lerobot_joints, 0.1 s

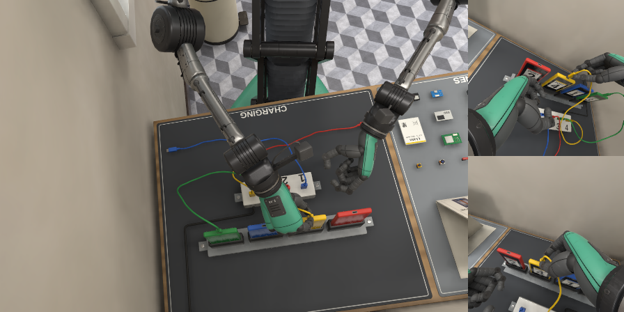R joints 49 7 -45 63 47 -54 29, 596 63 197, -15 47 -87, 97 22 -5, 0, tips 14 37 124, 16 55 125, 7 45 63, -10 43 56, -22 42 51. L joints 3 34 -25 105 34 -37 90, 490 104 156, 27 -86 -43, -81 -45 39, 13, tips 17 -27 107, 17 -67 108, 7 -43 74, -10 -40 66, -21 -39 60. Torso joints 390. Base. Camera 771 2 1021, -34 -13 -93, -10 99 -10
{"right_j1.pos": 48.9, "right_j2.pos": 7.2, "right_j3.pos": -45.0, "right_j4.pos": 62.6, "right_j5.pos": 47.0, "right_j6.pos": -53.7, "right_j7.pos": 29.4, "right_grip.pos": 0, "right_thumb_x.pos": 14.4, "right_thumb_y.pos": 37.3, "right_thumb_z.pos": 124.4, "right_index_x.pos": 16.2, "right_index_y.pos": 54.8, "right_index_z.pos": 125.4, "right_middle_x.pos": 6.8, "right_middle_y.pos": 44.9, "right_middle_z.pos": 63.1, "right_ring_x.pos": -10.4, "right_ring_y.pos": 42.9, "right_ring_z.pos": 56.2, "right_little_x.pos": -22.1, "right_little_y.pos": 42.2, "right_little_z.pos": 51.0, "left_j1.pos": 3.0, "left_j2.pos": 33.9, "left_j3.pos": -24.7, "left_j4.pos": 105.5, "left_j5.pos": 34.3, "left_j6.pos": -37.1, "left_j7.pos": 90.0, "left_grip.pos": 13, "left_thumb_x.pos": 17.0, "left_thumb_y.pos": -27.1, "left_thumb_z.pos": 106.7, "left_index_x.pos": 17.3, "left_index_y.pos": -66.7, "left_index_z.pos": 108.1, "left_middle_x.pos": 6.6, "left_middle_y.pos": -43.1, "left_middle_z.pos": 74.2, "left_ring_x.pos": -9.9, "left_ring_y.pos": -40.2, "left_ring_z.pos": 66.0, "left_little_x.pos": -21.0, "left_little_y.pos": -39.0, "left_little_z.pos": 59.8, "t1.pos": 390.0, "forward.pos": 0.0, "left.pos": 0.0, "turn_left.pos": 0.0}

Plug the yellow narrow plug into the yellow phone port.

{"right_j1.pos": 49.0, "right_j2.pos": 7.0, "right_j3.pos": -45.0, "right_j4.pos": 61.8, "right_j5.pos": 47.7, "right_j6.pos": -53.5, "right_j7.pos": 28.2, "right_grip.pos": 0, "right_thumb_x.pos": 16.1, "right_thumb_y.pos": 49.0, "right_thumb_z.pos": 120.6, "right_index_x.pos": 17.5, "right_index_y.pos": 44.6, "right_index_z.pos": 121.5, "right_middle_x.pos": 6.8, "right_middle_y.pos": 44.9, "right_middle_z.pos": 63.1, "right_ring_x.pos": -10.6, "right_ring_y.pos": 43.2, "right_ring_z.pos": 56.1, "right_little_x.pos": -21.7, "right_little_y.pos": 42.3, "right_little_z.pos": 50.9, "left_j1.pos": 3.0, "left_j2.pos": 33.9, "left_j3.pos": -24.7, "left_j4.pos": 105.5, "left_j5.pos": 34.3, "left_j6.pos": -37.1, "left_j7.pos": 90.0, "left_grip.pos": 14, "left_thumb_x.pos": 17.7, "left_thumb_y.pos": -26.5, "left_thumb_z.pos": 106.5, "left_index_x.pos": 17.3, "left_index_y.pos": -66.6, "left_index_z.pos": 108.1, "left_middle_x.pos": 6.6, "left_middle_y.pos": -43.2, "left_middle_z.pos": 74.3, "left_ring_x.pos": -9.9, "left_ring_y.pos": -40.4, "left_ring_z.pos": 66.1, "left_little_x.pos": -21.5, "left_little_y.pos": -39.6, "left_little_z.pos": 59.1, "t1.pos": 390.0, "forward.pos": 0.0, "left.pos": 0.0, "turn_left.pos": 0.0}
